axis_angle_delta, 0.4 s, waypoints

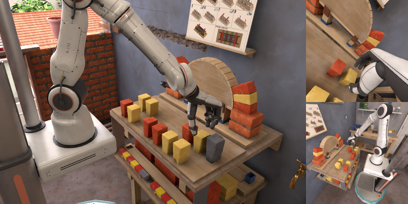R 517 -244 135, 1 -13 -99, 100 0 1, 69, tips 21 21 177, 34 111 178, 9 112 178, -14 57 94, -30 56 84. Base. Camera -155 -823 709, 52 72 -46, 81 -58 -1

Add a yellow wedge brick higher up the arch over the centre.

position: 0.2 -0.1 -4.2; rotation: 0.75 -0.64 -0.17 0.5; gripper: 5.6; thumb: 0.0 0.9 0.0; index: 0.0 -0.9 0.0; middle: 0.0 -0.9 0.0; ring: 0.0 0.0 -0.1; little: 0.0 0.0 0.0
base: 0.0 0.0 0.0
